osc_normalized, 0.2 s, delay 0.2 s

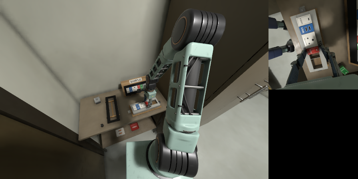R 424 -11 59, 0 1 -100, 96 28 0, 66. Base. Camera -2 130 725, 66 -4 -75, -7 -100 0

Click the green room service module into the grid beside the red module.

[0.025, -0.014, 0.070, -0.013, 0.015, -0.014, 0.00, 0.000, 0.000, 0.000]
